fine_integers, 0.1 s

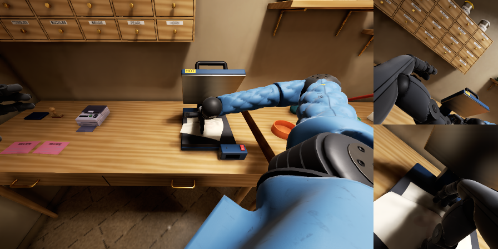R 472 -478 71, 8 -9 -99, 66 -74 12, 86, tips 17 -6 124, 28 94 125, 6 100 124, -17 91 121. L 521 36 366, -34 -93 -15, -91 37 -18, 96, tips 17 13 122, 29 -106 124, 6 -107 125, -18 -107 121. Camera 161 -60 500, 54 -54 -65, -70 -71 0
47216,-47754,7126,28257,10864,717,8588,1677,-552,12385,2790,9411,12478,560,9961,12433,-1654,9083,12050,52146,3580,36617,9081,-15969,10173,9600,1684,1261,12197,2905,-10595,12350,560,-10686,12460,-1800,-10704,12098

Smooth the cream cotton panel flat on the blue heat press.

45713,-47483,6786,27551,11723,856,9440,1677,-1052,12285,2890,10211,12478,560,10261,12433,-1754,10084,12150,52110,3570,36625,9076,-15973,10183,9600,1683,1261,12197,2905,-10594,12350,560,-10685,12460,-1800,-10705,12098
